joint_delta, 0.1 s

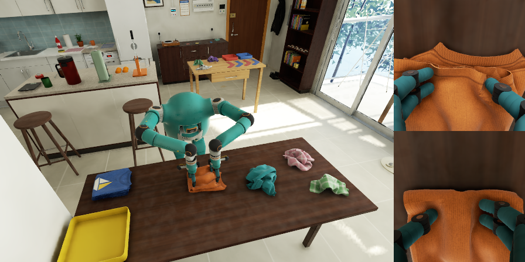R joints 129 47 -91 82 103 -81 -119, 579 -64 25, 0 -1 -100, -100 0 0, 56, tips 0 -38 145, 12 34 146, -12 35 146. L joints 125 49 -84 84 -81 86 62, 574 77 26, 0 1 -100, 100 1 0, 70, tips 0 44 145, 12 -43 146, -12 -43 147. Torso joints 312. Base. Camera 1394 -158 959, -81 14 -58, 20 98 -5

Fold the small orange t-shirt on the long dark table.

R499500499501499501501499t500501500i500501500m500501500 L500500500500500500500501t500500500i500500500m500500500 B495500501
